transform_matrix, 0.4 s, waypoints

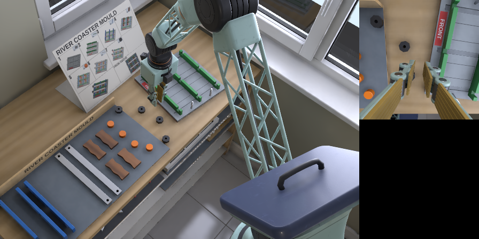R 715 -240 894, 1 -2 -100, -13 -99 1, 21. Camera 72 567 2289, 30 -47 -83, -76 -65 9
matrix: 0.992 -0.129 0.011 0.715 -0.129 -0.991 -0.016 -0.240 0.013 0.014 -1.000 0.894; gripper: 0.021

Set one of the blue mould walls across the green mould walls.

matrix: 0.995 -0.099 0.000 0.705 -0.099 -0.995 -0.008 -0.092 0.001 0.008 -1.000 0.894
